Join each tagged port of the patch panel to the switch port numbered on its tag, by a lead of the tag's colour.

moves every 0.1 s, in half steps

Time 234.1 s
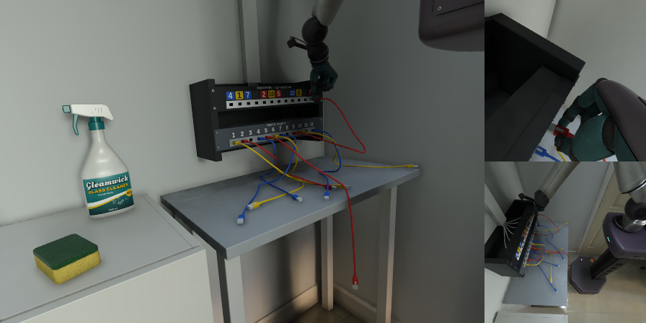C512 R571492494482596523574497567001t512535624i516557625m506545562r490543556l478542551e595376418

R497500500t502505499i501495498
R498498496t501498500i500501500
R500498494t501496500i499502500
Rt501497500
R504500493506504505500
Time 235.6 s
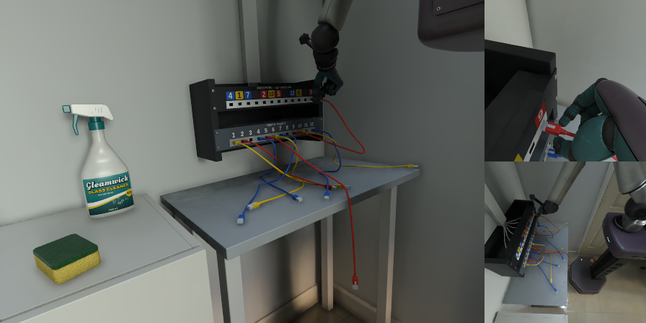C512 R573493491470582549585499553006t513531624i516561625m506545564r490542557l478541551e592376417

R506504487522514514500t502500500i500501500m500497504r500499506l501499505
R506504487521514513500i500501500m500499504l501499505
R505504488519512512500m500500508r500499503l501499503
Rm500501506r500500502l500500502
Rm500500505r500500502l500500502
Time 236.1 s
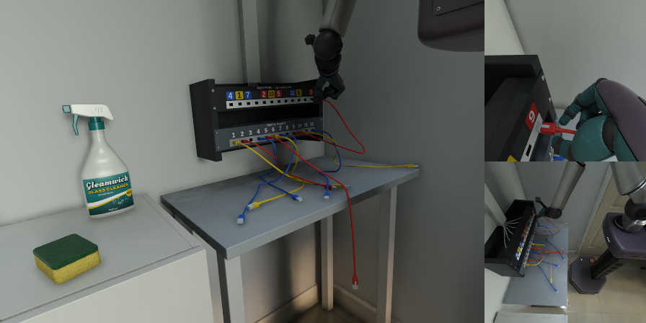C512 R573494489468572562589500545007t514531624i516562625m507544571r490541562l478540556e591379419

hold
Rm500500502r500500502l501500502
Ri500501500r500500502
Rt501503500i500497500
Rl500499501
Rt500503500
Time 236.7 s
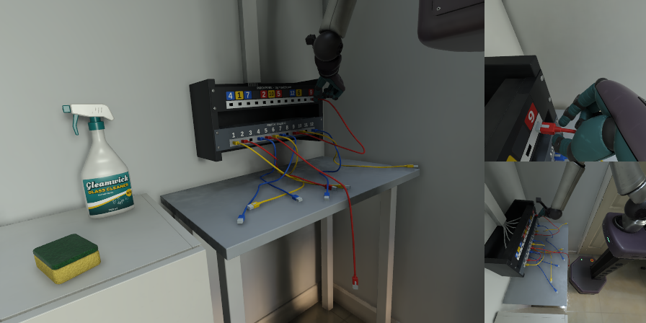C512 R573494489468571563589500545003t515534624i516560625m507544574r490541566l479539559e591379419

Rt500503500i500496500
hold
Rt500503500i500496500
Ri501496500
Rt500503500i501496500
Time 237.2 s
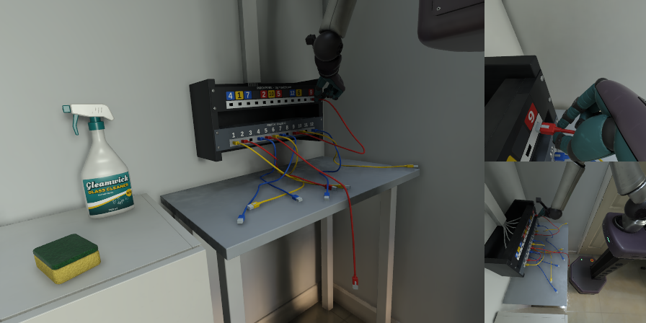C512 R573494489468571563589500545000t515537624i516556626m507544574r490541566l478539560e591379419

Rt500499500i500499500
Rt501510497i502489496m500500498r500500499l501501499
Rt502516494i503483493m500500497r500500497l501501497
Rt501513496i502487495m500500497
R499498502t501513496i502487495m500500497r500500497l501500497
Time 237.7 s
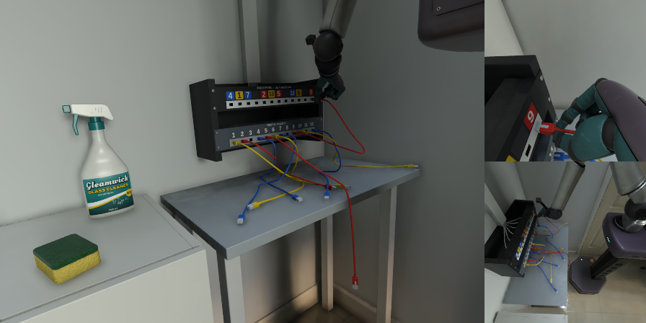C512 R573494489468571563589500545000t516538624i517554625m507544571r490541563l479540557e591379419

R493496508i502486495m500500497r500500497l501500498
R488496511t501514495i502485494m500500497l500500498
R483494517502500501500t502516494i502482492m500500497r500500497l500500498
R479496521t503519493i503479491m500500497l500500498
R477496523t504521491i504476489m500500497r500501497l500501498
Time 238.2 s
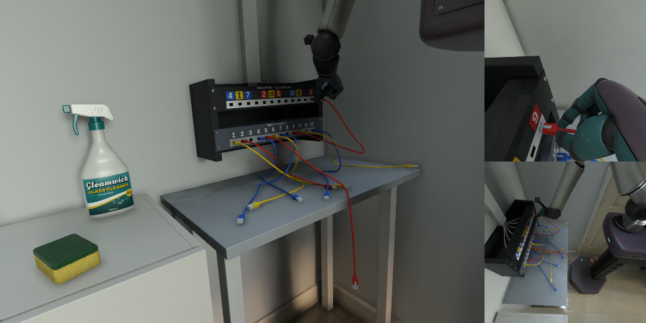C512 R572494491469571563590500544000t512540623i516556626m507544567r490540559l479540554e590379419

R475494526t505523490i505474487m500500497l500501498
R472494526t506524489i506471485m500500497r500501498l500501498
R473496524m500501498r500501498
Ri506470485m500501498l500501499
R480498520t506520491i505473487m500501500r500501500
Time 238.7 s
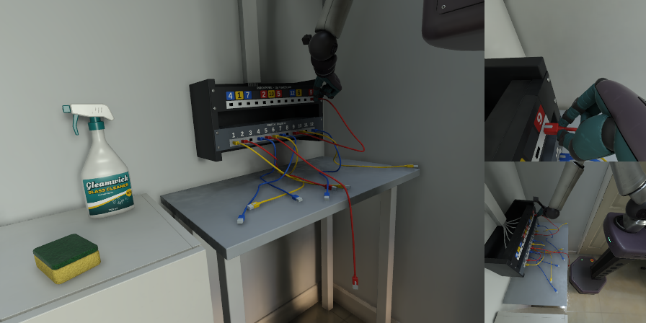C512 R572493491470571563590500543000t511542622i516557626m507545563r490542556l478541551e589380419

R488498511t505508497i503486494m500500503r500498502l501499503
R496500502t504494501i500501498m500499508r500498507l501498507
R504502493t503489502i499506499m499499509r500499505l500499505
R509502489t504487502i499506499r500500503l500499503
R509500489t502489502i499505501m500499504r500500502l500500502
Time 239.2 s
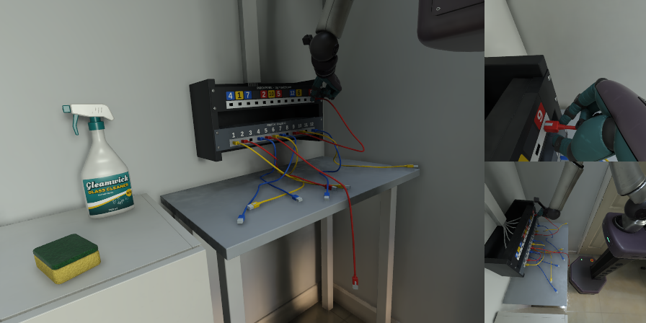C512 R571493491468571563589500545007t515531624i515563625m506544573r490540562l478539557e590379419

Rt501496501i500504501m500500502r500500502
R507498492t500501500i500501500r500500502
Ri500499500r500500502l500500501
Rr500500502
hold
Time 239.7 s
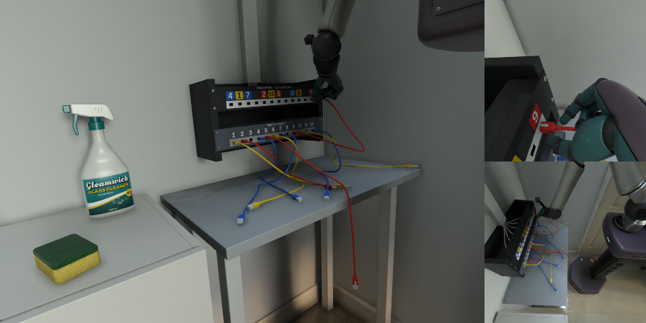C512 R572493490468570563589500545008t515531624i515564626m506544574r490540566l478539559e590379419

Ri500499500
R501500498
R504502498
R504504498
hold
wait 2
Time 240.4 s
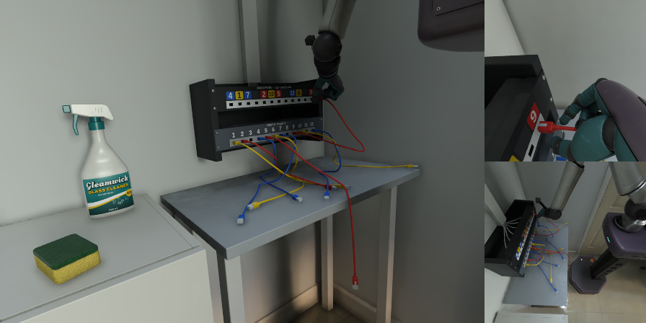C512 R573494490468571563589500545008t515531624i515563626m506544574r490540566l478539559e590379419

Rt500505500i501494500
hold
Ri501494500
Rt499505500i500494500
Ri500494500
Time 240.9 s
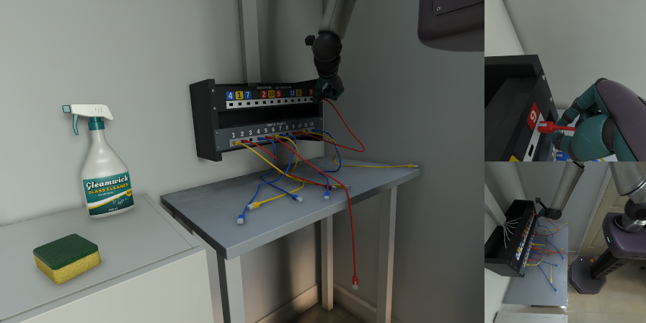C512 R573494490468571563589500545000t515537624i516556626m506544574r490540566l478539559e590379419

Rt500504500i501494499
R499498502t500505500i501493498
R495496506t500505500i500497499
R489496512t501508497i501491497m500500499r500500499
R484494515t502514494i503484494m500500497r500500497l501500498
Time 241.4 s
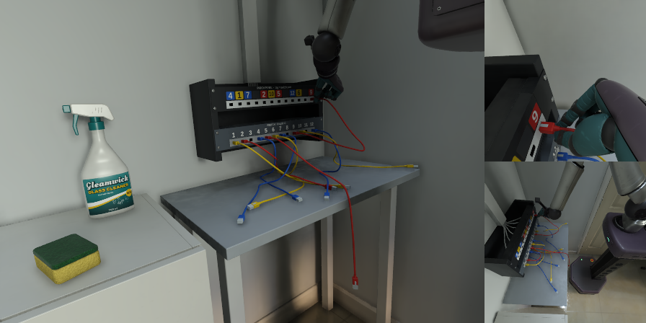C512 R572494491468571563589500545000t513540624i516554626m506544574r490540565l478539559e590379419

R481494518t504520491i505477490
R479492521t505522490i505474488m500500497r500500497l501501497
R476492524t505523490i505471487m500500497r500500497
R473490527t506525488i506469484m500500497r500500497l500500498
R472490529m500500497r500500497l500500498
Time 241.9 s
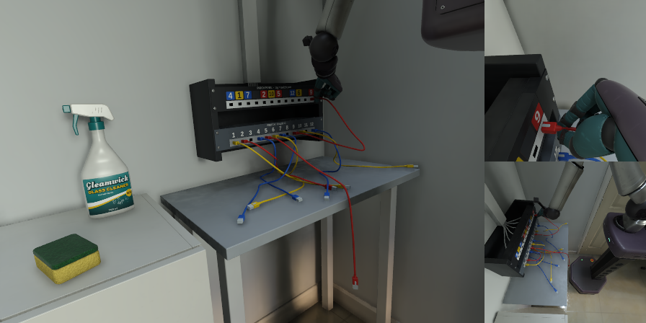C512 R572494491470572563590500544000t511543623i516553626m506544569r490540561l479540556e589380420

Rm500500497r500500497l500500498
R476490524t507522490i506472486m500500498r500500498
R484490515t506509496i503485493m500500502r500500502l500500501
R493492505t504493501i500503499m500500506r500500504l500500503e510496501
R501494496t504487502i499510499m500500506l500499503
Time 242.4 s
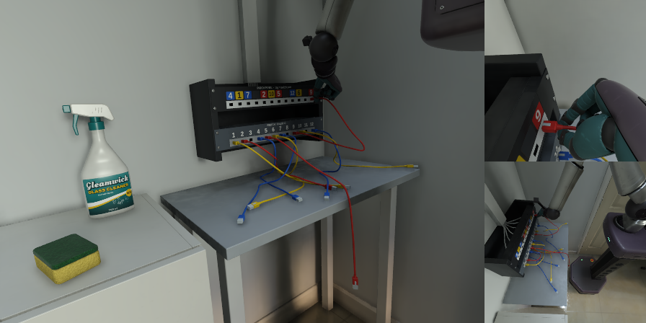C512 R571494491469571563590500544000t512542623i516556626m506544571r490540562l479540556e589380420

R508494491t505485502i499510499m500500502
Rt503487502i499509500m500500502r500500502l500500502
R509498492t500496501i499506500l500500502
Rt499500500i499501500r500500502
Ri500499500r500500502
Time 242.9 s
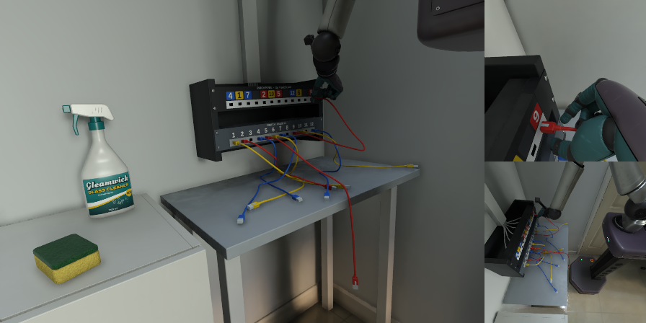C512 R572494490468570563589500545011t515529625i515566625m506544574r490540564l478539558e591379420

Ri500498500l501500501
Rt500501500
hold
R504490493
R513470479
R531458468498506499500
